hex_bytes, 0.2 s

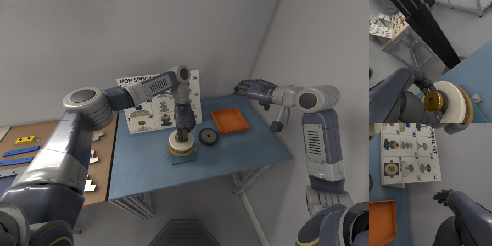R 276 372 451, 20 78 59, -82 -20 54, 96, tips 15 -23 117, 21 117 118, 4 118 118, -13 118 115, -28 114 95. L -15 475 353, 0 100 0, -19 0 98, 37, tips 16 -21 124, 24 -72 125, 6 -73 125, -10 -43 56, -22 -42 51. Base. Head 0 49. Camera 633, 0 75 66, 100 0 0

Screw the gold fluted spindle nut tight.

8008008008008008000008008008008008008008008008008008008008008008007F78018027FF7F965E8C47F582E8008047D58008007D380180380480F7FB7FF80E800800800800800
